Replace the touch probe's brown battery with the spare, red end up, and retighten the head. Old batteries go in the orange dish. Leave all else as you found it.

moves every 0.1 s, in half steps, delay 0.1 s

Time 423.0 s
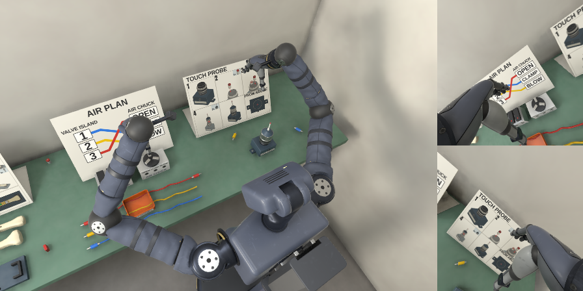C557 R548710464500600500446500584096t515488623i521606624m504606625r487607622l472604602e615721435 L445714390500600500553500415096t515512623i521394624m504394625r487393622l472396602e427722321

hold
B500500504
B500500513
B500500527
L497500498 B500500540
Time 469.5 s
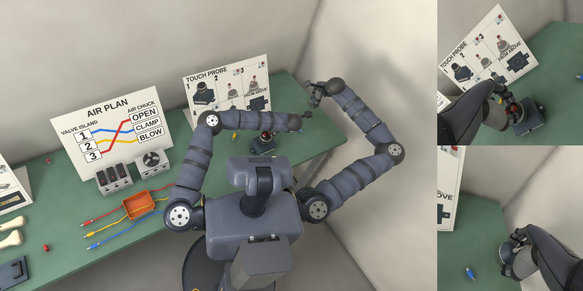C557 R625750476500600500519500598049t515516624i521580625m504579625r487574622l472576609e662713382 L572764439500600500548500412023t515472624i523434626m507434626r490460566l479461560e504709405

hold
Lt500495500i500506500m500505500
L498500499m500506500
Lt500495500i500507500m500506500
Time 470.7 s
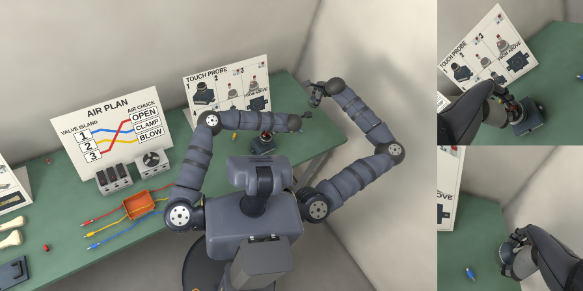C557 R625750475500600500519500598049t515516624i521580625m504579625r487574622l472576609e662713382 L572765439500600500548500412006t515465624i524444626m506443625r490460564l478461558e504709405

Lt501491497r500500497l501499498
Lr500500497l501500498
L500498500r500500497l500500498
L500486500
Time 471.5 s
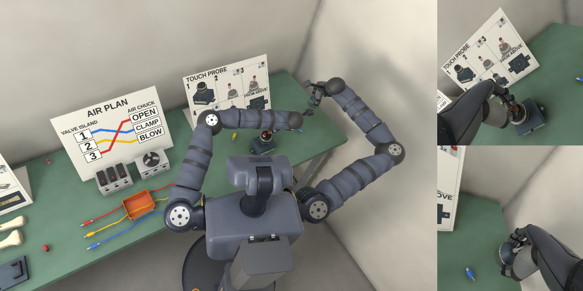C557 R625750475500600500519500598049t515516624i521580625m503579625r487574622l472576609e662713382 L572759439500600500548500412006t516464624i524444625m506443625r490459557l479460553e504707405

L437464488500510500500r499499499l500499499
L410480483500516500500e398478506
L396494479500518500500e383484503
L392500477500518500500r500498499l500499499e377494498
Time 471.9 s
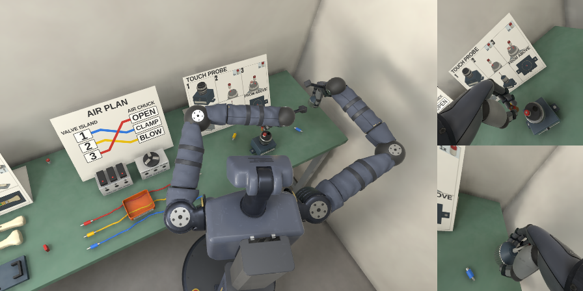C557 R625750475500600500519500598049t515516624i521580625m503579625r487574622l472576609e662713382 L560752437500600500541500409006t516464624i524444625m506443625r490458556l478459552e489702405

L394502478498518499500e377502491
L394504478497518500500e377508481
L394502478499518502500
L394500478499518502500
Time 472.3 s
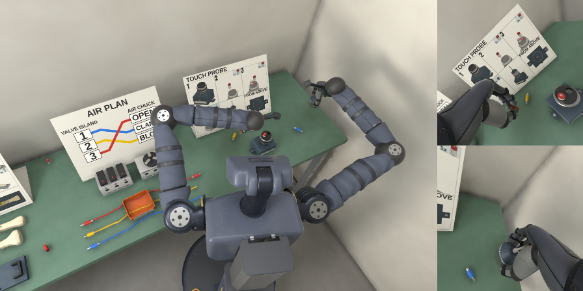C557 R625750475500600500519500598049t515516624i521580625m503579625r487574622l472576609e662713382 L536753432501600500528500404006t516464624i524444625m506443625r490457556l478458551e462702403

L394500478499518502500
L392502477500518500500
L392502477500518500500e385530424
L394502478499518502500e393532413
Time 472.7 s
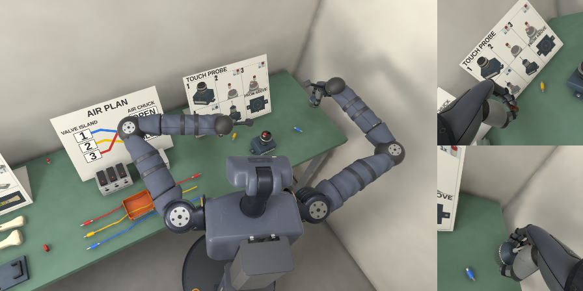C557 R625750475500600500519500598049t515516624i521580625m503579625r487574622l472576609e662713382 L512753427500600500514500401006t516464624i524444625m506443625r490457556l478458551e435708392

L394502478499518502500e400542403
L395502474500518500500e409550392
L397502468500518500500e420552383
L400504457499520502500e433552373
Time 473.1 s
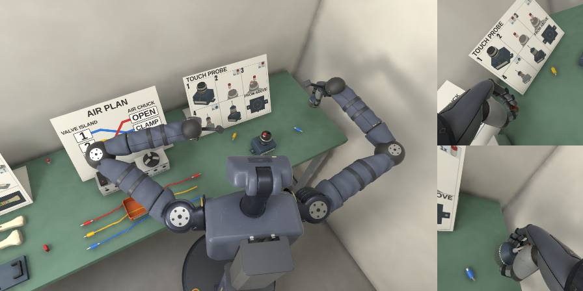C557 R625750476500600500519500598049t515516624i521580625m503579625r487574622l472576609e662713382 L488754421500600500500500400006t516464624i524444625m506443625r490457556l478458551e412717370

L404504448497524500500
L410504440500528500500
L416506432500530500500
L423508425499530502500
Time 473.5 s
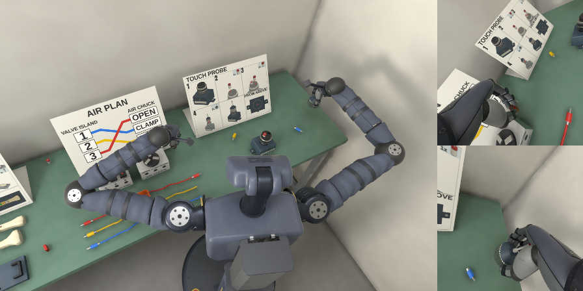C557 R625750475500600500519500598049t515516624i521580625m503579625r487574622l472576609e662713382 L467755410500600500482500402006t516464624i524444625m506443625r490457556l478458551e400729340

L427510421499530502500
L433512415500526500500t500491498i498506498e525562374
L440512410498522499500
L445514407497518500500
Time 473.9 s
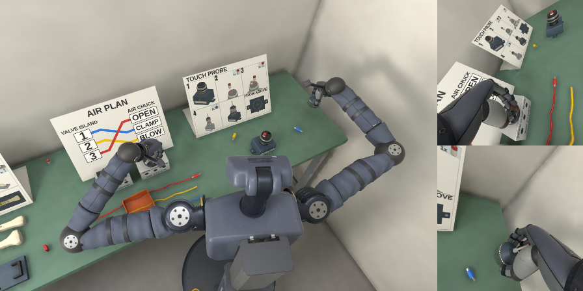C557 R625750475500600500519500598049t515516624i521580625m503579625r487574622l472576609e662713382 L451757392500600501461501408006t515465624i524445625m506443625r490457556l478458551e402743309

L449516405499516502500e554558408
L453518403499516502500e559562417
Rt500522496 L458522406497514500500e562556427
L465544426497510500500e564548438
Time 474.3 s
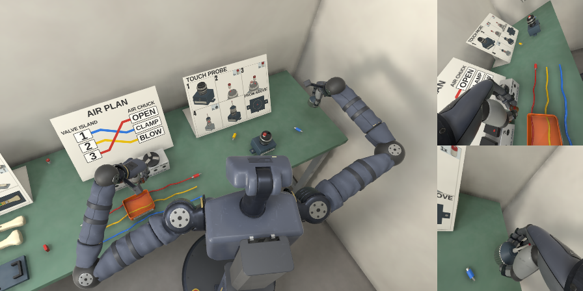C557 R625750475500600500519500598049t515516624i521580625m503579625r487574622l472576609e662713382 L440760371500600501449501414006t515465624i523445625m506443625r490457555l478458551e414756287

L476566452497508500500e560542450
L488562476e544530468
L498546493
L500526500
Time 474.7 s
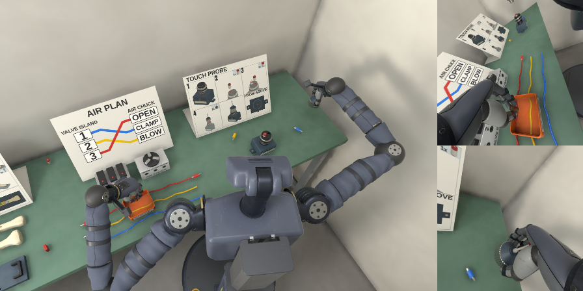C557 R625750475500600500519500598049t514516624i521580625m503579625r487574622l472576609e662713382 L434772359501600500444501417006t515465624i523445625m506443625r490457556l478458551e427766276

hold
hold
hold
Rt503522496 L498512503
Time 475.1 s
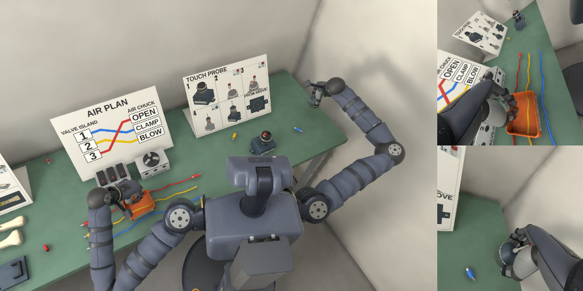C557 R625750475500600500519500598049t514516624i521580625m503579625r487574622l472576609e662713382 L434775359500600500444500417006t515465624i523445625m506443625r490457555l478458551e429767274

L495526506
L493536510
L493538510e508512499
L495530506
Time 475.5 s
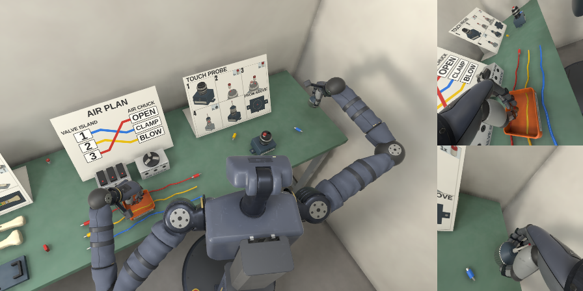C557 R625750475500600500519500598049t515516624i521580625m503579625r487574622l472576609e662713382 L433782361500600499444500417006t515465624i523445625m506443625r490457556l478458551e430767274

L498520503
L500516500
L500514500t500492497i499504498m500504498
L500508500t500497499i500502499m500501499
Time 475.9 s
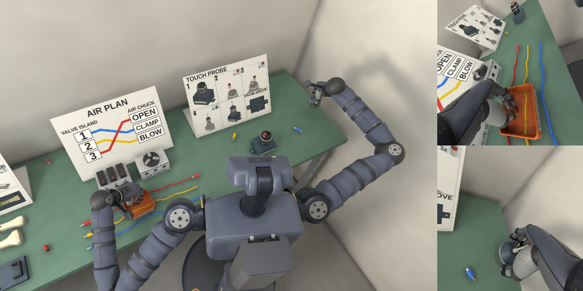C557 R625750475500600500519500598049t515516624i521580625m503579625r487574622l472576609e662713382 L433786362500600500444500417006t515465624i523445625m506443625r490457555l478458551e432769273

Lt500501500i500499500m500499500
Lt500502500i500498500m500498500
Lt500503500i500497500m500497500
Lt500504500i500496500m500496500
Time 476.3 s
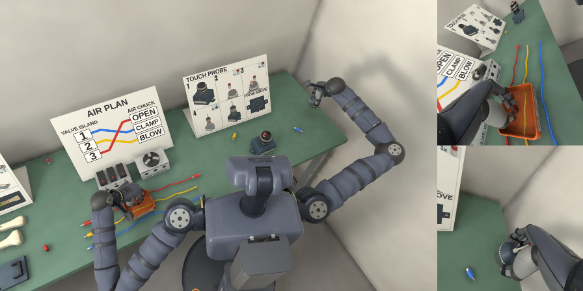C557 R625750475500600500519500598049t515516624i521580625m503579625r487574622l472576609e662713382 L433787362500600500444500417010t515467624i524443625m506441625r490457555l478458551e432769273

Lt500506500i500492500m500494500r500502504l501502503
Lt500504500l500501503
Lr500502507l501502506
Lr500500504l500501504
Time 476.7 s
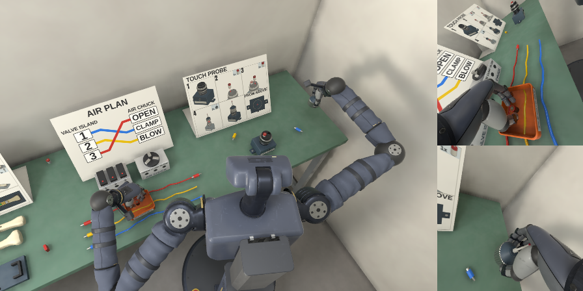C557 R625750475500600500519500598049t515516624i521580625m503579625r487574622l472576609e662713382 L433787362500600500444500417022t515472624i524435625m506435625r490459559l478459554e432769273

Lr500500502l500500503
Lr500500502l500500502
Ll501501502
Lr500500502l501501502
Lr500500502
L500498500
L500484500r500501501
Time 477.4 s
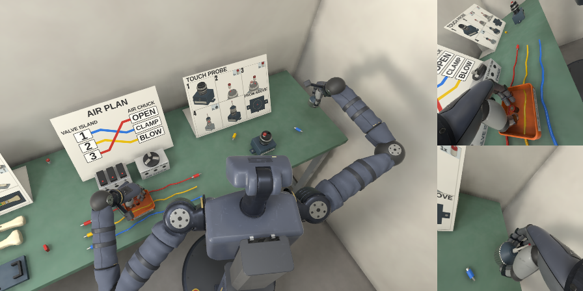C557 R625750475500600500519500598049t515516624i521580625m503579625r487574622l472576609e662713382 L433787362500600500444500417023t515473624i524434625m506434625r490459565l479461559e432769273

L498466499500498500500
L497448498500488500500e484492511
L487436498500478500500e483492510
L454444491500472500500e489488502
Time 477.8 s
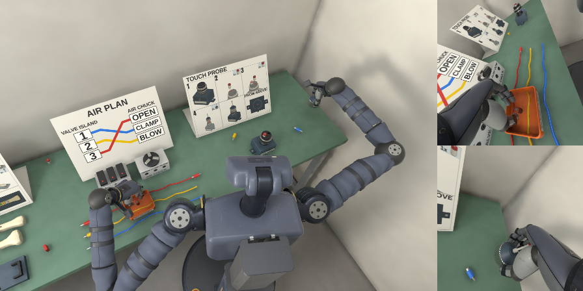C557 R625750475500600500519500598049t515516624i521580625m503579625r487574622l472576609e662713382 L432780362500600500448500415023t515473624i524434625m506434625r490460566l479461560e430767274

L422458484500468500500e494486498
L403468480500466500500e496488499
L398474479500466500500e494484498
L398478483500464500500e489480502
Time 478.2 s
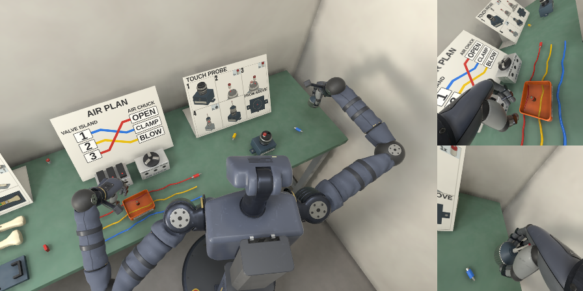C557 R625750475500600500519500598049t515516624i521580625m503579625r487574622l472576609e662713382 L417770359500600500469500405023t515473624i524434625m506434625r490460566l479461560e428765275

L397480488499464502500e483482510
L394486495500468503500e478482516
L392494504502470501500e474486521
L393502513504472501500
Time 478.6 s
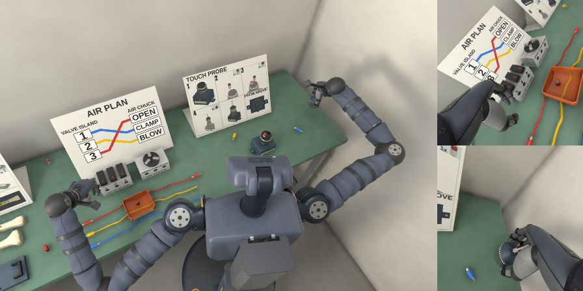C557 R625750475500600500519500598049t515516624i521580625m503579625r487574622l472576609e662713382 L394765356500600501495501400023t515473624i524434625m506434625r490460566l479461560e424761276

L394508521508474503500
L397514528508474503500
L399518532508474503500
L403520540506476505500e470492540
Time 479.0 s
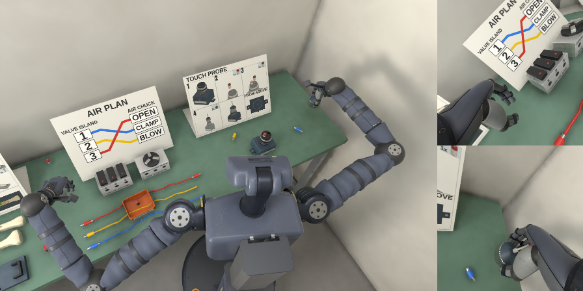C557 R625750475500600500519500598049t515516624i521580625m503579625r487574622l472576609e662713382 L371766360500600505516505401023t515473624i524434625m506434625r490460566l479461560e418757282

L410520547506476505500
L421520556505484504500
L435520561
L445520567500498503500
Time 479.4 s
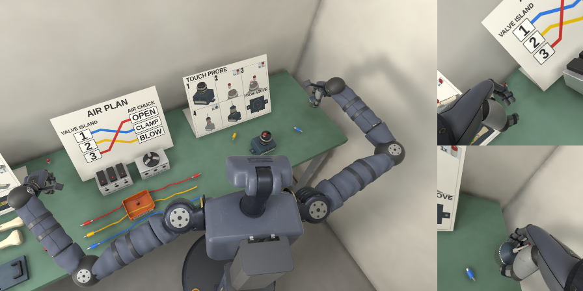C557 R625750475500600500519500598049t515516624i521580625m503579625r487574622l472576609e662713382 L351770370498600510532510406023t515473624i524434625m506434625r490460566l479461560e411754292

L450520570
L455520574
L459520574
L463520570
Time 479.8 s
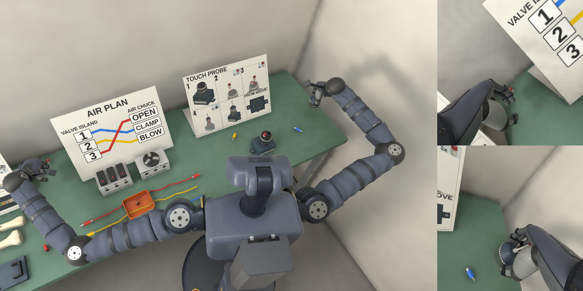C557 R625750475500600500519500598049t515516624i521580625m503579625r487574622l472576609e662713382 L340775385498599510533510406023t515473624i524434625m506434625r490460566l479461560e404747306

L466518562
L472516554
L477516548
L481514538
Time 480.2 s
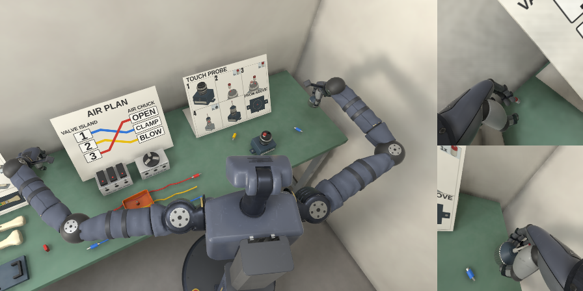C557 R625750475500600500519500598049t515516624i521580625m503579625r487574622l472576609e662713382 L332778399497599510532510406023t515473624i524434625m506434625r490460566l479461560e400739321

L483510530
L491504516
hold
hold
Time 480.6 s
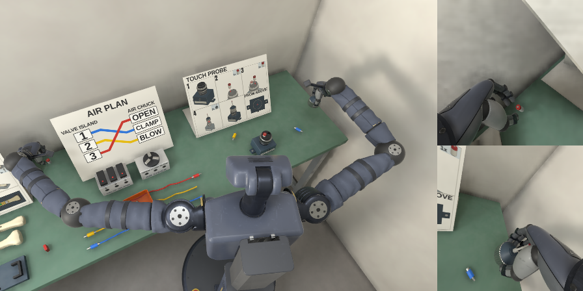C557 R625750476500600500519500598049t515516624i521580625m503579625r487574622l472576609e662713382 L329781406497599510532510406023t515473624i524434625m506434625r490460566l479461560e399736331

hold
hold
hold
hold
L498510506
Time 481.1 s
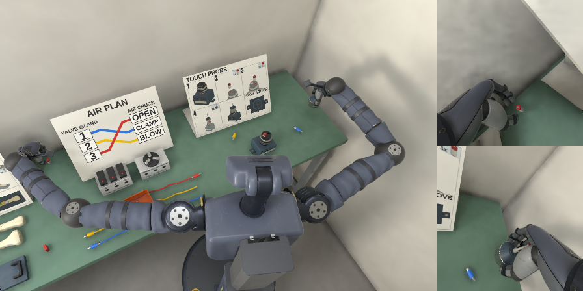C557 R625750475500600500519500598049t515516624i521580625m503579625r487574622l472576609e662713382 L329781406496599510532510406023t515473624i524434625m506434625r490460566l479461560e399736331

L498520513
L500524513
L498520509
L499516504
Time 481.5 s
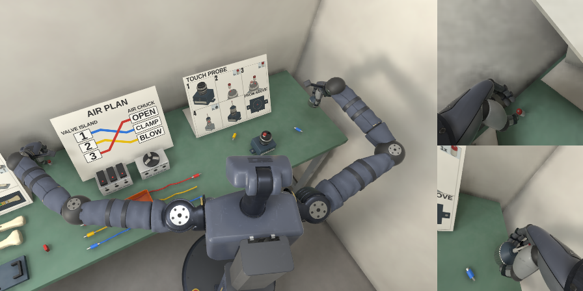C557 R625750476500600500519500598049t515516624i521580625m503579625r487574622l472576609e662713382 L329784408497599510533510406023t515473624i524434625m506434625r490460566l479461560e399736333

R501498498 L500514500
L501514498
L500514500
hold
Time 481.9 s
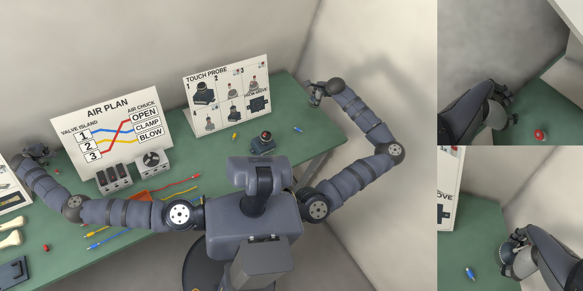C557 R625750475500600500519500598049t515516624i521580625m503579625r487574622l472576609e662713382 L329788408497599510533510406023t515473624i524434625m506434625r490460566l479461560e399736334

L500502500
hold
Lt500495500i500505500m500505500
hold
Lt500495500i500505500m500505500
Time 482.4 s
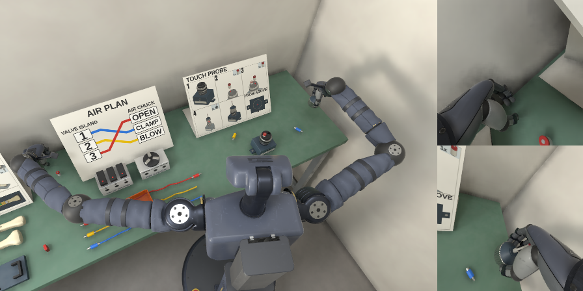C557 R625750475500600500519500598049t515516624i521580625m503579625r487574622l472576609e662713382 L329789409496599510532510406021t515472624i524436625m506436625r490460566l479461560e399736335

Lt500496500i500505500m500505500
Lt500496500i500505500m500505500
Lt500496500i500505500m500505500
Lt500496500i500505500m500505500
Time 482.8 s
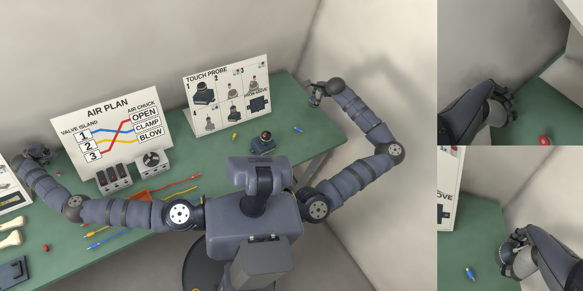C557 R625750475500600500519500598049t515516624i521580625m503579625r487574622l472576609e662713382 L329789409496599510532510406008t515466624i524442626m506443625r490460566l479461560e399736335

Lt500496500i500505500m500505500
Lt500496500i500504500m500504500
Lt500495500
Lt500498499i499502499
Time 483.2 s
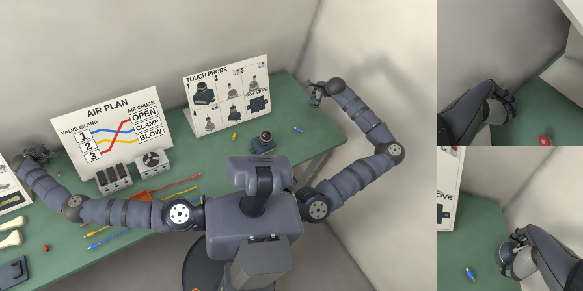C557 R625750475500600500519500598049t515516624i521580625m503579625r487574622l472576609e662713382 L329789409496599510532510406000t515461624i524448626m506449625r490460566l479461560e399736335

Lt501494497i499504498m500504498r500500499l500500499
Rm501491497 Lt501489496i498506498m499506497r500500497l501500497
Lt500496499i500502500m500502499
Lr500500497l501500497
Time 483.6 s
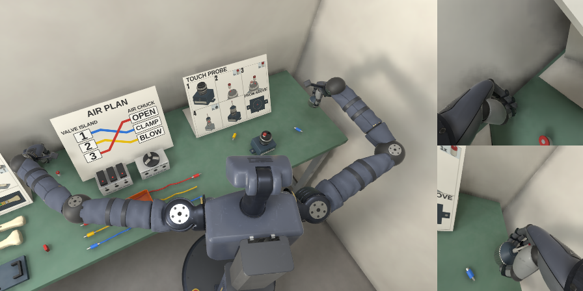C557 R625750475500600500519500598049t515516624i521580625m504579625r487574622l472576609e662713382 L329789409496599510532510406000t515458623i524450625m506450625r490460565l479461558e399736335

L502492494t500498500i500500499m500500499l500500499
L508478486t500504500i501492501m500494500r500500501l500500501
L519468474t500511500i500492499m500487500r500499503l500500503
L529464464497500498500t500513500i500486500m500487500r500499503
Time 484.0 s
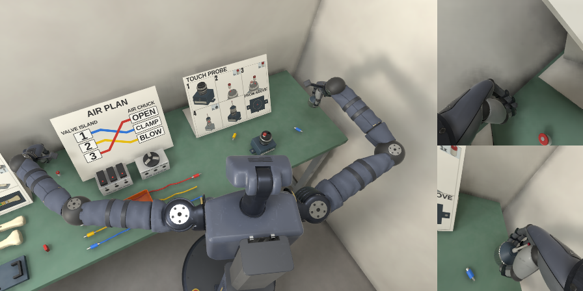C557 R625750476500600500519500598048t515516624i521580625m504579625r487574622l472576609e662713382 L329787407496599510533510406000t515459624i524448625m506448625r490460562l479461556e399736332

L538470459492500497500m500490501r500500502
L551486455488500496500l500500501e510534440
L548496459488500496500
L534500471491500496500
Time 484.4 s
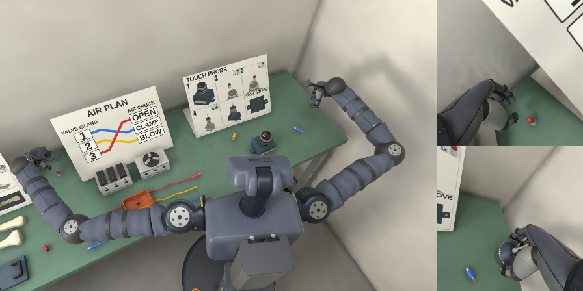C557 R625750475500600500519500598048t515516624i521580625m504579625r487574622l472576609e662713382 L338781398498600505533505406022t515471624i524435625m506434626r490460566l479461559e400742317

L520502483
hold
L503500500498500499500
hold
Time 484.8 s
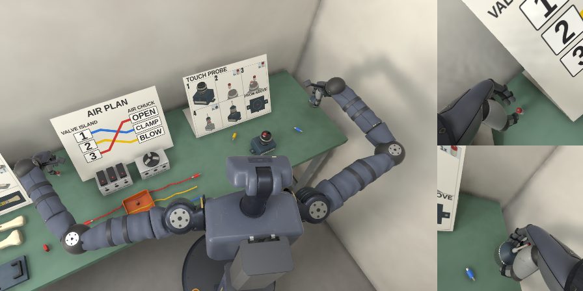C557 R625750475500600500519500598048t515516624i521580625m504579625r487574622l472576609e662713382 L343781394500600501533501406023t515472624i524434625m507434626r490460566l479461559e402745312

hold
hold
L500514500
L500526500
